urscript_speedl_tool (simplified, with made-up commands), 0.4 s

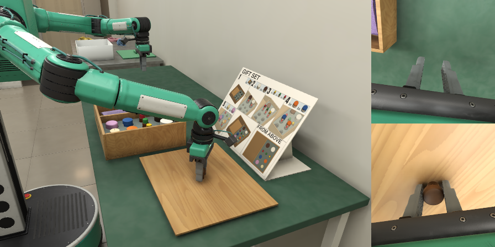R 56 516 729, 0 100 -1, -32 -1 -95, 31. L -211 345 1404, -1 100 0, -37 -1 93, 30. Base. Camera 544, 1 42 91, 100 -1 0

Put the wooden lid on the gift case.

right: speedl(in_tool([0.001, -0.001, -0.042, 0.00, 0.00, 0.00]), a=5)
right: rq_move(254)
left: speedl(in_tool([0.000, 0.000, 0.000, 0.00, 0.00, 0.00]), a=5)
left: rq_move(186)
set_base([0.000, 0.000, 0.000])
